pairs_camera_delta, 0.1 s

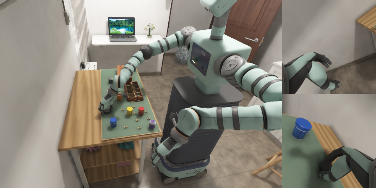R -212 103 961, -6 80 60, -84 29 -46, 34, tips 13 15 104, 20 62 105, 6 62 105. L 77 249 591, -6 79 61, 79 -33 51, 50, tips 12 -8 104, 20 -70 105, 5 -70 105. Base. Camera 695, 6 -80 -60

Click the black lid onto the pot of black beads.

R: position x=+1 y=-16 z=-4 rotation rx=+0.0 ry=+0.4 rz=+0.3 grip=-19 thumb thumb_x=+2 thumb_y=+29 thumb_z=-9 index index_x=-1 index_y=-14 index_z=-4 middle middle_x=-1 middle_y=-13 middle_z=-5 | L: position x=+0 y=+0 z=+0 grip=+1 thumb thumb_x=+0 thumb_y=+0 thumb_z=+0 index index_x=+0 index_y=+0 index_z=+0 middle middle_x=+0 middle_y=-1 middle_z=+0 | base forward=+0 left=+0 turn_left=+0.0
